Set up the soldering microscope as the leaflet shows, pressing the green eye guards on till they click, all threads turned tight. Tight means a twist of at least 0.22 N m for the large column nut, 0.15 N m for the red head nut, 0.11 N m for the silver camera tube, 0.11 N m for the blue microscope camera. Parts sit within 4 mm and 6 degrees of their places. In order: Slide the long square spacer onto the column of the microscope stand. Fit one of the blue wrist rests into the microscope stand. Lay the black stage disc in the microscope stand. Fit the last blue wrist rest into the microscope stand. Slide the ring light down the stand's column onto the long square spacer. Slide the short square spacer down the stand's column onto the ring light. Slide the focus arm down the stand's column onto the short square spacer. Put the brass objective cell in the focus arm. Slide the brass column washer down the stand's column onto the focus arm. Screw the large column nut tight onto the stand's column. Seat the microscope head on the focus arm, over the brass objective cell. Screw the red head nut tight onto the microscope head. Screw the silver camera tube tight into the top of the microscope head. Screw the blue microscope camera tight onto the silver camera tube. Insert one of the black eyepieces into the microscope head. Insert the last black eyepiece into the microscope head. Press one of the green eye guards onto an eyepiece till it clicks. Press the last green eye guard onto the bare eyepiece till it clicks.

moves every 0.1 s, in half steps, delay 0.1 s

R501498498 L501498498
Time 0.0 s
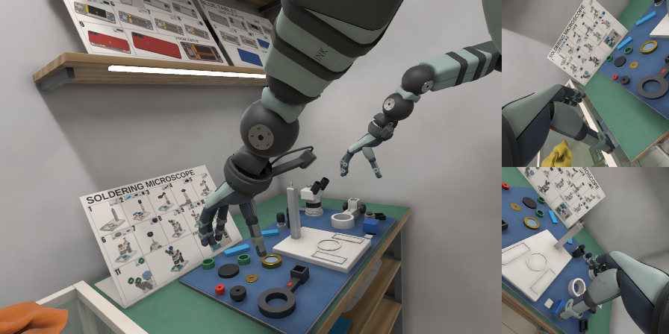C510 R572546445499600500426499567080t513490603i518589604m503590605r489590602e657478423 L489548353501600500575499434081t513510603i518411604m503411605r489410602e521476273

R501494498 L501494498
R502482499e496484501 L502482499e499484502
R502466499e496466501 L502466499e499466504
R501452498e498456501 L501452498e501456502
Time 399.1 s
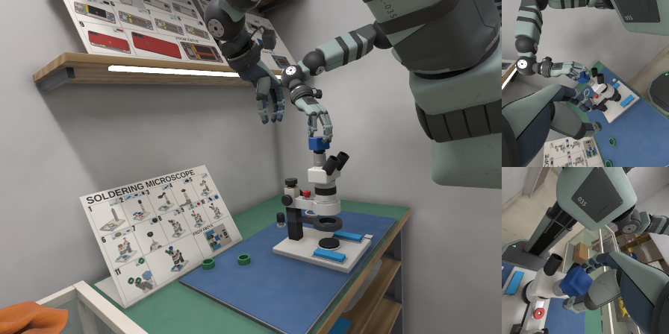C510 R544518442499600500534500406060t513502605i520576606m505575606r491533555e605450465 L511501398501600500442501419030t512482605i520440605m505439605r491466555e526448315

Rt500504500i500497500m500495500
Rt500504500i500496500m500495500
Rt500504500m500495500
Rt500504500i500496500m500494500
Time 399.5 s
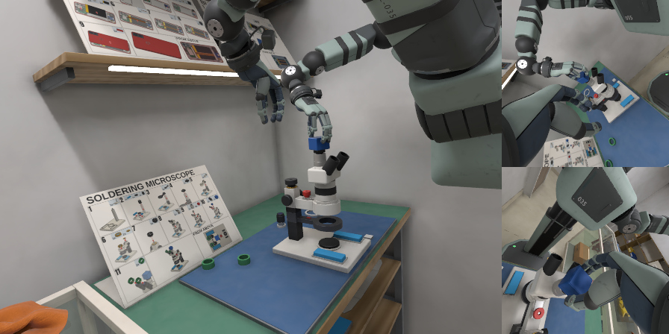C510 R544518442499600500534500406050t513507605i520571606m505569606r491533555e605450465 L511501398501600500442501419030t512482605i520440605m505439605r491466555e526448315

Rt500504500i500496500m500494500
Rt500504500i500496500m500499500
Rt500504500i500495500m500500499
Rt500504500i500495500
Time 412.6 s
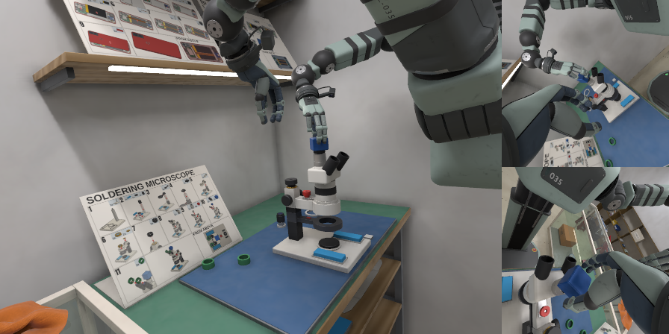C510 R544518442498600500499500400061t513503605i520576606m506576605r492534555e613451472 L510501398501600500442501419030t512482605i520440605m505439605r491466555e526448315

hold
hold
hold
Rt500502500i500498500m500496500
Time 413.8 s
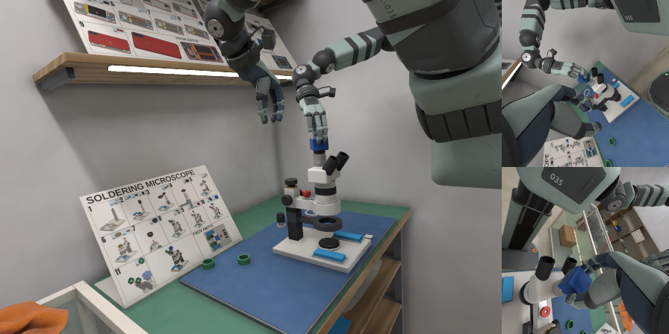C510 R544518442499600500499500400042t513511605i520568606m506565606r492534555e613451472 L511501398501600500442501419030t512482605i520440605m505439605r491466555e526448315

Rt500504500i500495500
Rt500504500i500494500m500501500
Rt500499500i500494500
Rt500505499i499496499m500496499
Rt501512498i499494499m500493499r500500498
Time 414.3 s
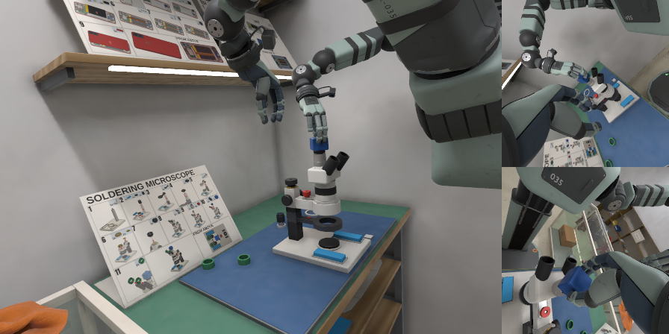C510 R544518442499600500499500400038t513514604i520564606m505565605r492534555e613451472 L511501398501600500442501419030t512482605i520440605m505439605r491466555e526448315

Rt501518496i499492498m500491498
Ri499491498r500500498
R504500501500512500500t501518497i499489498m500491498r500500498
R504500499500534500500t501517497r500500498
R504500499501562502500r500500498e545510532
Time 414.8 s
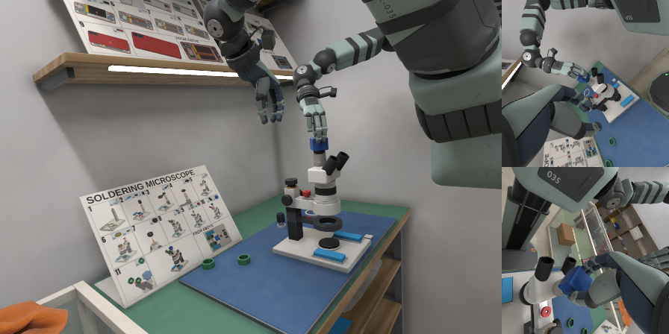C510 R544519442499600500487500401037t512515604i520564605m506564605r492534552e616451473 L510501398501600500442501419030t512482605i520440605m505439605r491466555e526448315

R504500501501586502500
R504500501500602500500i499491499r500500498
R504500499498608501500
R504500499498608501500
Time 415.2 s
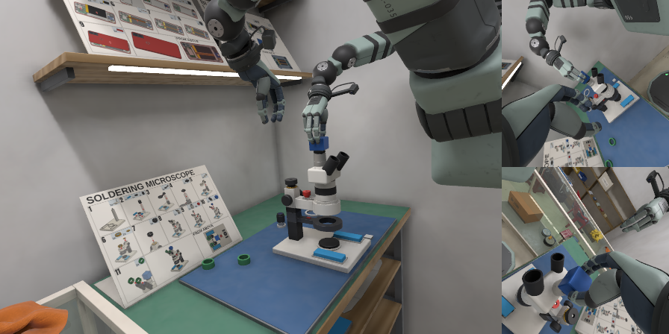C510 R544518442499600500425499433037t512515604i520564606m506564605r492534550e629451478 L511501398501600500442501419030t512482605i520440605m505439605r491466555e526448315

R504500499500606500500t503518496i499490498r500501498e516472473
R502500499500608500500
R502500499500608500500
R504500499500606500500
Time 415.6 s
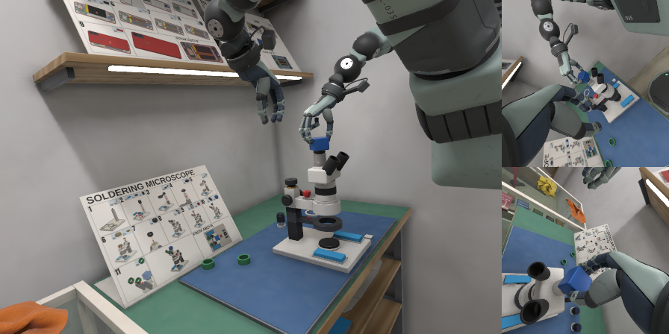C510 R544518442499600500401499516037t513515604i521564605m506565605r492535548e628442468 L511501398501600500442501419030t512482605i520440605m505439605r491466555e526448315

R504500499500606500500r500501499
R502500499500608500500e425464387
R502500499499610502500
R502500499499608502500
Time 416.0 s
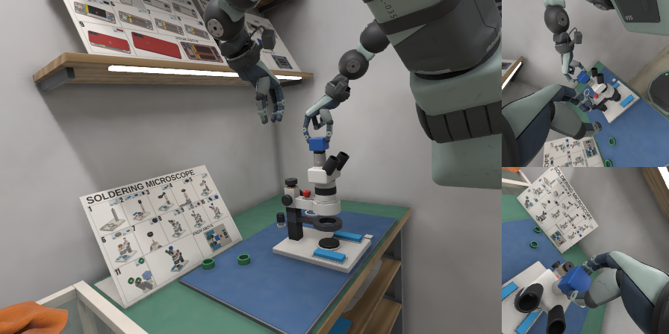C510 R544519441499600500443499582037t513515604i520564605m506564605r492536547e614434444 L510501398501600500442501419030t512482605i520440605m505439605r491466555e526448315

R502498499499608502500
R502498499499592502500
R502500499500564500500
R504500499500534500500
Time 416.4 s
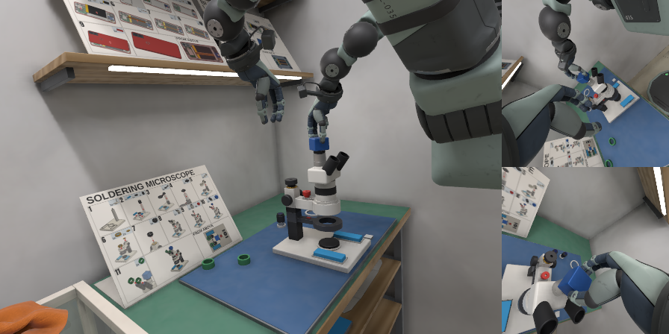C510 R544519441499600500495500600037t512515604i520564605m506564605r492536547e601437429 L510501398501600500442501419030t512482605i520440605m505439605r491466555e526448315

hold
hold
hold
hold
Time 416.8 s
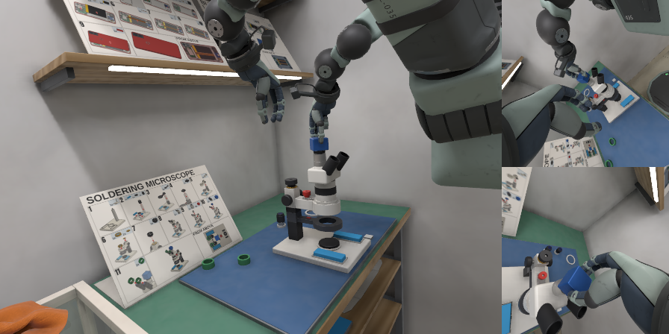C510 R544519441499600500500500600037t513515604i520564605m506565605r492536547e600438428 L511501398501600500442501419030t512482605i520440605m505439605r491466555e526448315

R502498499t501509499i499495499m499495499
R502498501500498500500t499500500i500499500m500499500
R502498501500496500500t500499500i500501500m500501500
R504500499500494500500
R504500499t501500500i500501500m500501500
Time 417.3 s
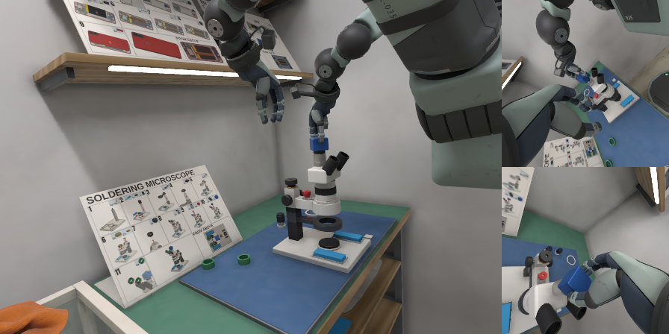C510 R544519441499600500497500600040t513513605i520566605m506566606r492536547e601438428 L511501398501600500442501419030t512482605i520440605m505439605r491466555e526448315

R502500501498494501500t500499500i500501500m500501500
R502498501498488501500t500495500i500505500m500505500
R504498499500478500500t500492500i500508500m500508500r500499504
R504498499502460499500t500491500i500509500m500509500
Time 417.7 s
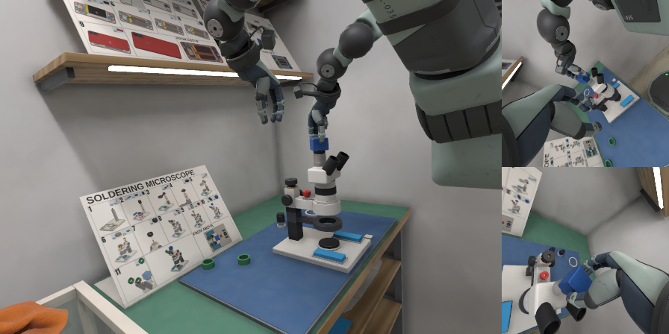C510 R544519441499600500488500599049t513509605i520571606m506571606r492536548e603437430 L510501398501600500442501419030t512482605i520440605m505439605r491466555e526448315

R504500501500440500500r500499505e537486546
R504500501500418500500r500499504
R504500501500402500500r500499504
R504498501500396500500
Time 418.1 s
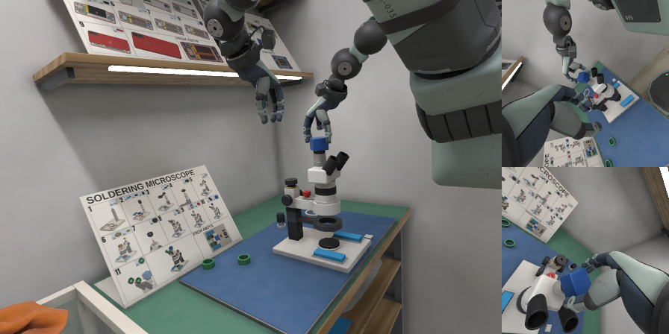C510 R544519441499600500435500576061t513503605i520576606m506576606r492534554e614434443 L511501398501600500442501419030t512482605i520440605m505439605r491466555e526448315

R504500501500394500500e570528618
R504500501500392500500
R504500501500392500500
R502498501502392499500
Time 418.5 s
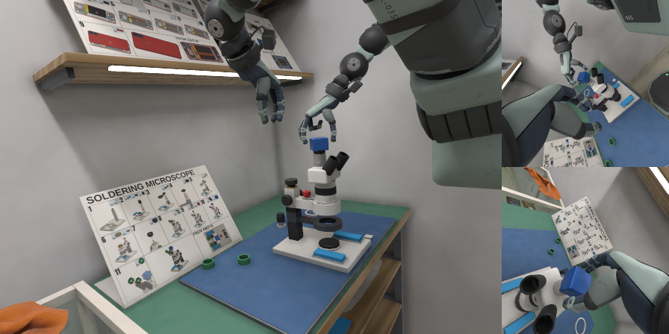C510 R544518442499600499400499498061t513502605i520576606m506576606r492534555e628442468 L511501398501600500442501419030t512482605i520440605m505439605r491466555e526448315

R502498499502392499500
R502498499502392501500
R502500499501392502500
R502500499502392499500
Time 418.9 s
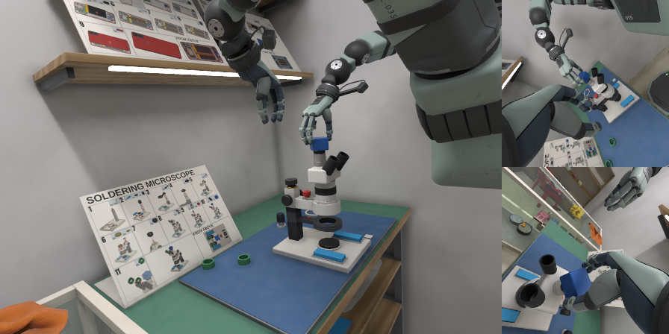C510 R544519442498600500432499427061t513502605i520576606m506576606r492534555e629451478 L511501398501600500442501419030t512482605i520440605m505439605r491466555e526448315

R502500499502392499500
R501498498502398499500
R503498497500408500500
R503498497500444500500
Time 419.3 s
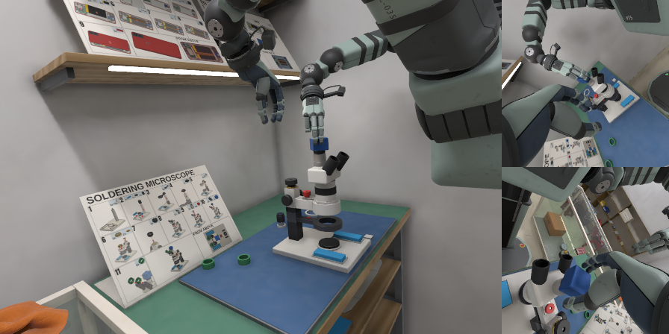C510 R544519442498600500490500400061t513502605i520576606m506576606r492534555e615451473 L510501398501600500442501419030t512482605i520440605m505439605r491466555e526448315

hold
R506500500500498500500
hold
Rt500501500i499499500m500498500
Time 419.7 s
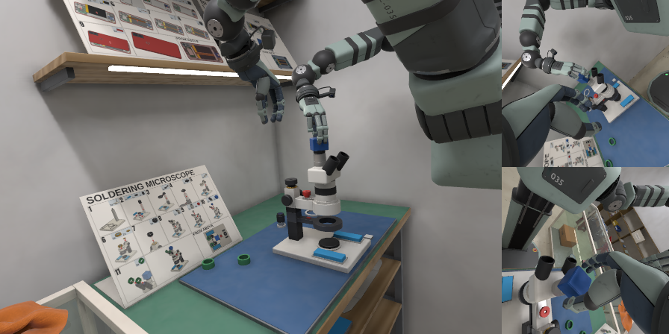C510 R544519442498600500499500400061t513502605i520576606m506576606r492534555e613451472 L511501398501600500442501419030t512482605i520440605m505439605r491466555e526448315

Rt500505500i499496500m500495500
Ri500496500
Rt500505500i500496500m500495500
Rt500504500i500496500m500495500
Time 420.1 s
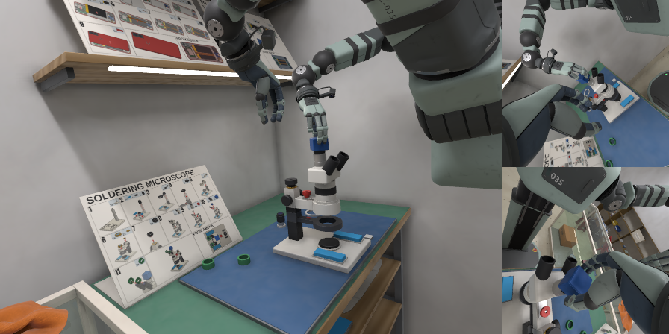C510 R544519442498600500499500400051t513507605i520572606m506571606r492534555e613451472 L510501398501600500442501419030t512482605i520440605m505439605r491466555e526448315

Rt500504500i500496500m500495500
Rt499504500i500496500m500494500
Rt499504500i500495500m500494500
Rt500504500i500495500m500494500
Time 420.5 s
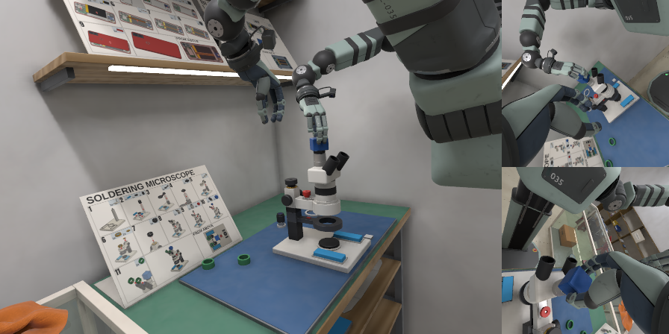C510 R544519442498600500499500400041t512512605i520566606m506565606r492534555e613451472 L511501398501600500442501419030t512482605i520440605m505439605r491466555e526448315

Rt500504500i500495500m500500499
Rt500499500i500495500
Rt500503500i500498500m500496499
Rt501510499i500496499m499492499r500500499
Rt501517497i499492498m499489498r500500497
R502498501500504500500t501517496i499491498
R502498501500522500500t501518496i499491498m500489497
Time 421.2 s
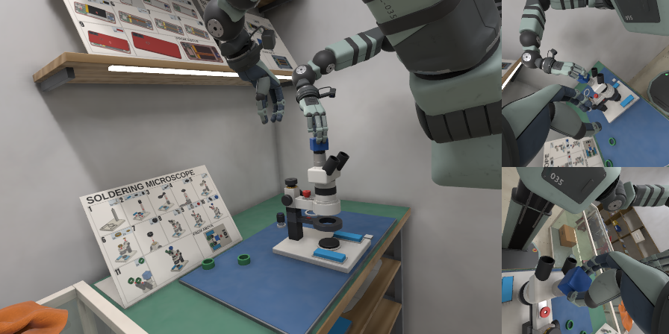C510 R544519442498600500499500400037t513514605i520564605m505564605r492534553e613451472 L511501398501600500442501419030t512482605i520440605m505439605r491466555e526448315

R504498501500548500500r500500498e534510528
R504498501500576500500r500500498
R504500501501596502500i499491499r500500498
R504498501501604502500
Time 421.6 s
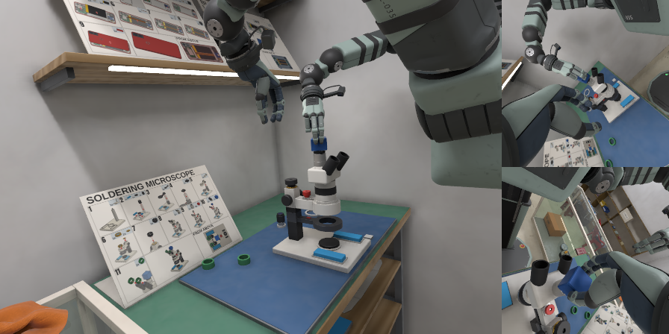C510 R544519442499600500457500410037t513514604i520564605m506564605r492534551e624453478 L510501398501600500442501419030t512482605i520440605m505439605r491466555e526448315

R504498499498608501500r500501498
R504500499498608501500
R504500499500608500500e505462464
R504500499500608500500r500501498
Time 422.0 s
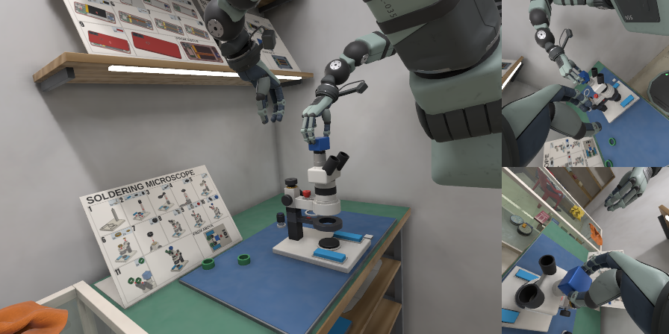C510 R544518442499600500403499477037t512514604i520564605m506564605r492535549e631447474 L511501398501600500442501419030t512482605i520440605m505439605r491466555e526448315

R504498499500608500500
R504498499500606500500
R503500497500608500500
R504498499500608500500e422472384
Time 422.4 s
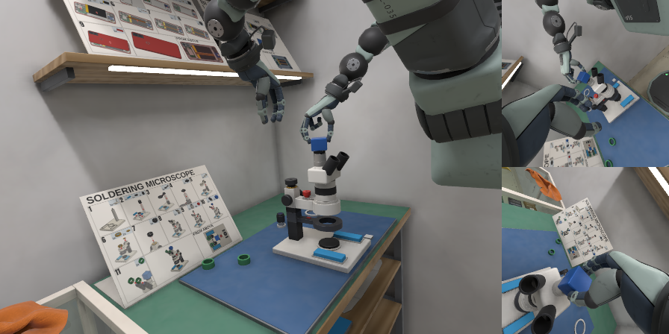C510 R544519442499600499415499553037t512514604i520563605m506564605r492536547e620435453 L510501398501600500442501419030t512482605i520440605m505439605r491466555e526448315

R504498499500608500500
R504498499500608500500
R504498499500604500500
R503498497501578502500
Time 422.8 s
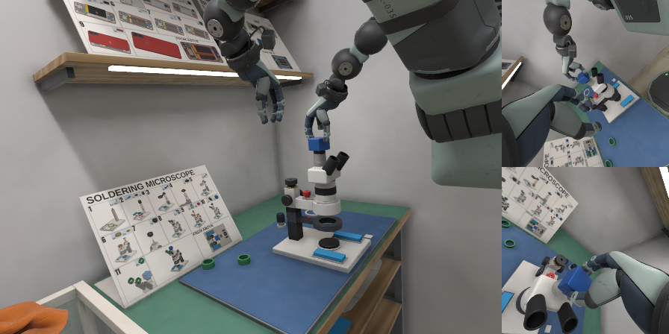C510 R544519442499600500469500595037t512514604i520563605m506564605r492536547e604436433 L510501398501600500442501419030t512482605i520440605m505439605r491466555e526448315

R503498497501548502500
R504498499498522501500
hold
hold
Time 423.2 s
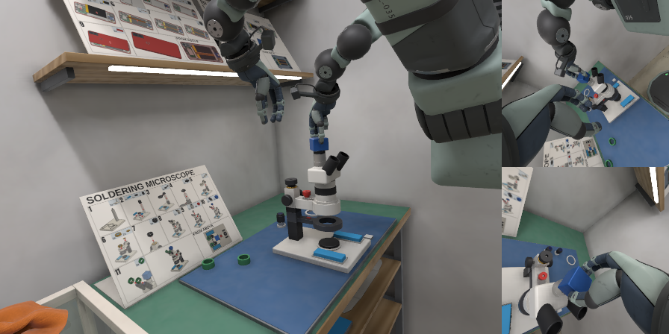C510 R544519441499600500500500600037t512514604i520563605m506564606r492536547e600438428 L510501398501600500442501419030t512482605i520440605m505439605r491466555e526448315

R504498499500500500500
hold
Rt502513498i499493499m500492498
R504498499500498500500t501504500i500498500m500497500
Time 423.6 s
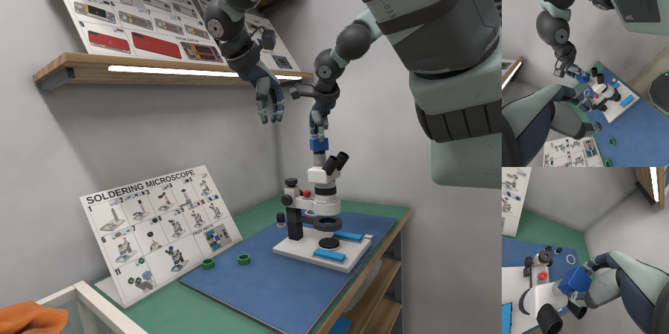C510 R544519441499600500500500600037t512514604i520564606m506564606r492536547e600438428 L510501398501600500442501419030t512482605i520440605m505439605r491466555e526448315

R504498499500496500500t500499500i500501500m500501500
R502498499500496500500
R502498499500496500500i500501500m500501500
R504500499500496500500t500499500
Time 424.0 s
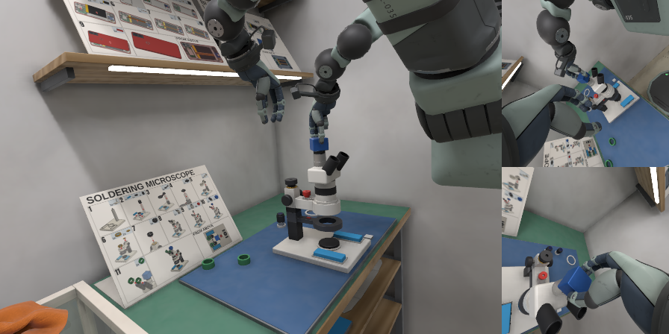C510 R544519441499600500498500600040t512512604i520565606m506566606r492536547e600438428 L511501398501600500442501419030t512482605i520440605m505439605r491466555e526448315

R504500499500494500500t500497500i500503500m500503500
R502498499498488501500t500494500i500507500m500507500r500499502
R502498501498478501500t500491500i500510499m500509499r500499504
R504500501500460500500m500508499r500498505e523490533
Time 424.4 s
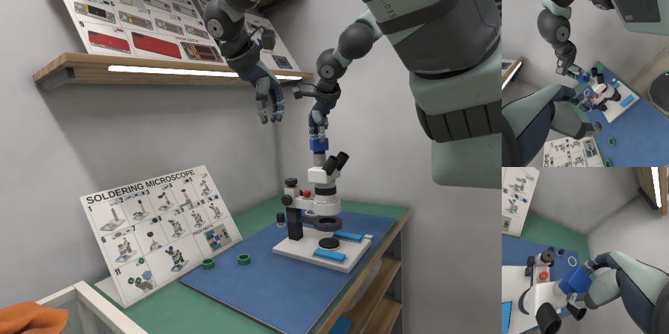C510 R544519441499600500491500600049t512509605i520571606m506571606r492535548e602437430 L510501398501600500442501419030t512482605i520440605m505439605r491466555e526448315

R504500501502440499500i500504500r500499505
R505500503502418499500m500501500r500500504
R504498501500402500500r500500503
R506498500500394500500
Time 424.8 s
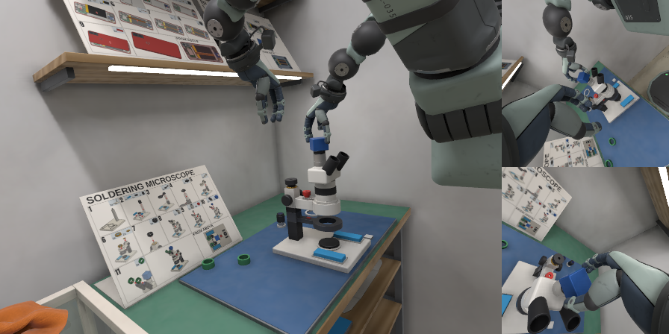C510 R544519441499600500436499576061t512503605i520577605m506576605r492534554e614434444 L510501398501600500442501419030t512482605i520440605m505439605r491466555e526448315

R504500501500394500500e570528618
R504500501500394500500
R502500499500392500500
R502498499502392499500
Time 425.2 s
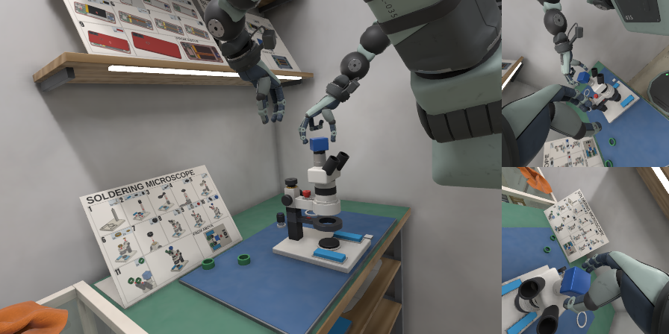C510 R544519442499600500402499518061t512503604i520576606m506576605r492534555e628442468 L511501398501600500442501419030t512482605i520440605m505439605r491466555e526448315

R502498499502392499500
R502498499502392499500
R502500499502390499500
R502500499502392499500
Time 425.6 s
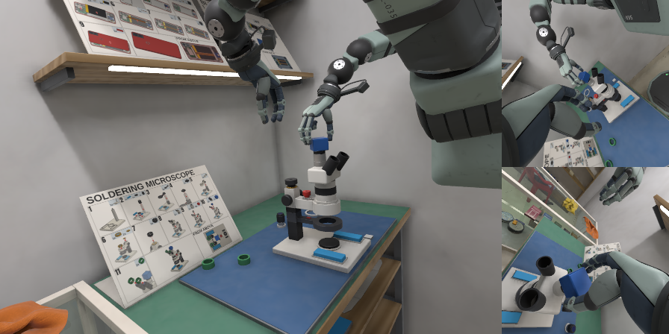C510 R544518442499600500418499442061t512503604i520576606m506576605r492534555e629451478 L511501398501600500442501419030t512482605i520440605m505439605r491466555e526448315

R502500499500392500500
R502498499500398500500
R504498499500408500500
R505498497500444500500
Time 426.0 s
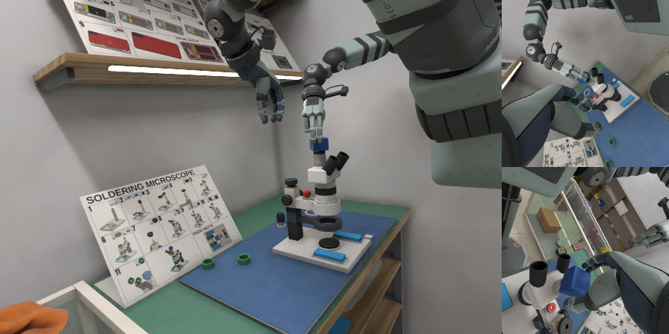C510 R544519442498600500490500400061t512503604i520576606m506576605r492534555e615451473 L510501398501600500442501419030t512482605i520440605m505439605r491466555e526448315

R505500497500480500500
hold
hold
hold
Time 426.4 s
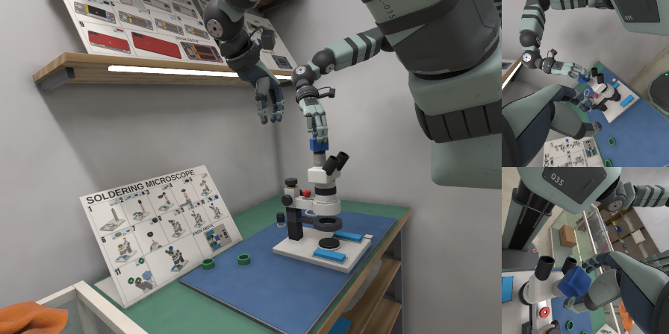C510 R544519442498600500499500400061t512503604i520576606m506576605r492534555e613451472 L511501398501600500442501419030t512482605i520440605m505439605r491466555e526448315

hold
Rt500503500i500497500m500496500
R502498499t500505500i500496500m500495500
Ri500496500m500495500
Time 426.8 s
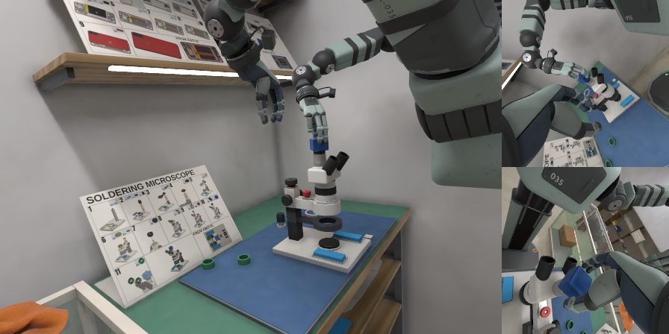C510 R544519442499600500499500400058t512504604i520575606m506574605r492534555e613451472 L510501398501600500442501419030t512482605i520440605m505439605r491466555e526448315

Rt500505500i500496500m500495500
Rt500504500i500496500m500495500
Rt500504500i500496500m500495500
Rt500504500i500495500m500495500
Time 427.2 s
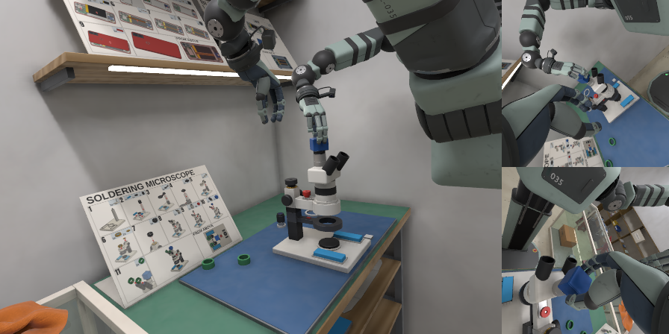C510 R544519442499600500499500400045t512510605i520569606m506567605r492534555e613451472 L511501398501600500442501419030t512482605i520440605m505439605r491466555e526448315

Rt500504500i500495500m500495500
Rt500504500i500495500m499500500
Rt500504500i500495500
Rt500501500i500499500m500498500
Rt501507499i500496499m500495499
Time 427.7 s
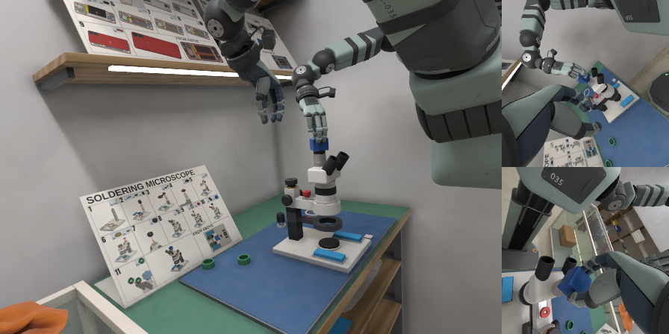C510 R544519442499600500499500400038t513514605i520564605m505565606r492534555e613451472 L511501398501600500442501419030t512482605i520440605m505439605r491466555e526448315

Rt501514498i499493499m500492498r500500498
Rt501517496i499491498m500491497
R504500501500512500500t501516497r500500497
R504500501500534500500t501517497i499490499m500490498e524510523
R504498501501562502500t502517497i499490499r500500498
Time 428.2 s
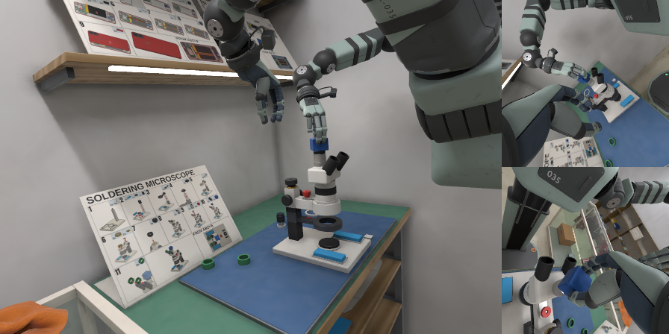C510 R544519442499600500482500402037t512514604i520564605m506564605r492534552e616452474 L510501398501600500442501419030t512482605i520440605m505439605r491466555e526448315

R504500501501588502500r500500498
R504500501500602500500
R504500499498608501500r500500498
R504500499498608501500e538486494
